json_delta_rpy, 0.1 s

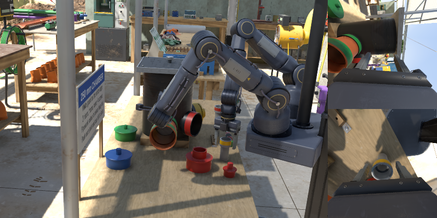R 281 66 738, 0 0 -100, -100 4 0, 78. L 495 274 954, 45 -89 0, -15 -8 99, 69. Base. Camera -325 1644 1420, 49 -82 -30, -85 -52 4

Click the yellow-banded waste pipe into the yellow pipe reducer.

{"right": {"grip": 0.36}}
